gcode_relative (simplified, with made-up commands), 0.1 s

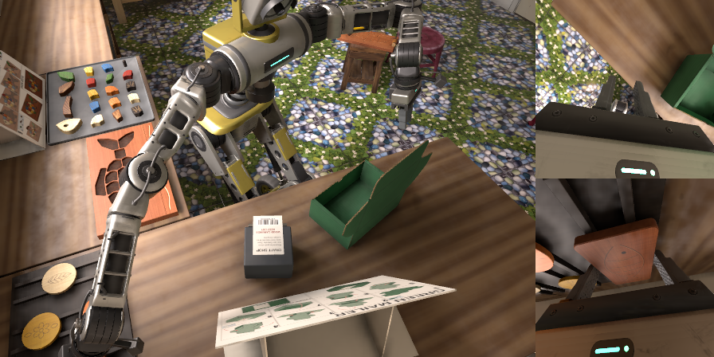R 301 -815 34, -22 -50 -84, 91 -41 0, 89. L 429 219 152, 25 4 -97, 17 -99 0, 30. Base. Camera 703 -662 867, -44 46 -77, 72 70 0

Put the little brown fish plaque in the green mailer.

T1 G91 G1 X-0.1 Y0.5 Z1.4 A0.0 B0.0 C0.0 S80.0
